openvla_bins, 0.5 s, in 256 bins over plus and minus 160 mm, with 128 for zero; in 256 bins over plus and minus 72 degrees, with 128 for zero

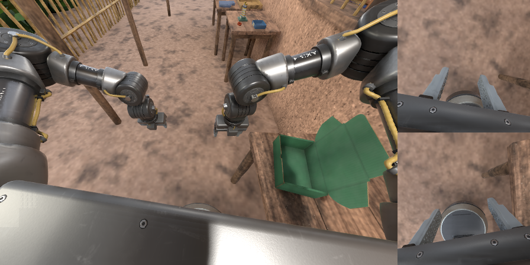R 119 5 577, 1 41 91, 100 -2 -1, 84. L -200 -35 680, 1 24 97, 100 0 -1, 54. Base. Head 8 55. Camera 649, 0 -57 -82

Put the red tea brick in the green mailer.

129 129 128 128 128 128 195 129 127 128 128 128 128 126 128 128 100 128 128
